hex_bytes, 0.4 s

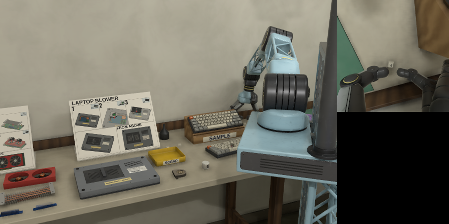R 441 705 1999, -9 100 -1, -99 -9 -6, 18, tips 0 -22 158, 30 124 157, 0 19 160, -30 122 159. Base. Camera 744, -1 31 95, 100 2 0

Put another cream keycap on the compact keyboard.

7FD7FB82B8007FC839E17800800800800800800800800800800800800800800800
